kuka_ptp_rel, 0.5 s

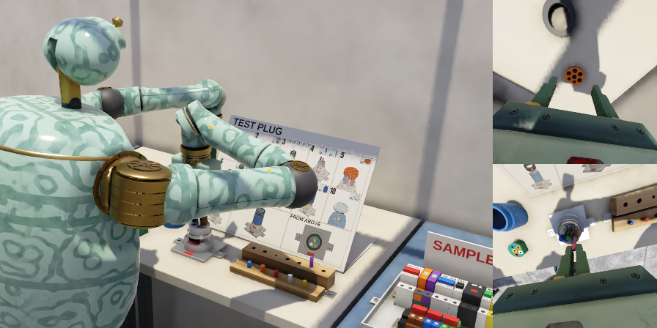R joints 91 20 -76 122 -140 131 41, 362 -44 124, 1 0 -100, 21 -98 1, 6. L joints 94 26 -82 57 119 -112 14, 638 236 76, 0 1 -100, 80 61 1, 65. Torso joints 278. Base. Camera -456 -1060 748, 64 67 -37, 73 -69 2

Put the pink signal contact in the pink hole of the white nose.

R: PTP_REL {A1 -0.74, A2 0.06, A3 -0.64, A4 -0.10, A5 -0.62, A6 -0.73, A7 0.17}
R: GRIP(3.9)
L: PTP_REL {A1 -0.01, A2 -0.05, A3 0.01, A4 -0.11, A5 -0.01, A6 0.00, A7 -0.06}
